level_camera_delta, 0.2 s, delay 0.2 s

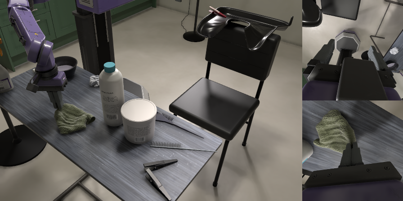R -327 628 765, 7 100 -1, -99 7 8, 5. L 149 385 1206, 0 100 0, -62 0 -78, 94. Camera 1430, 0 62 78, 100 -1 0

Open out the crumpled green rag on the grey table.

R419431549501505505499 L500500500500500500500
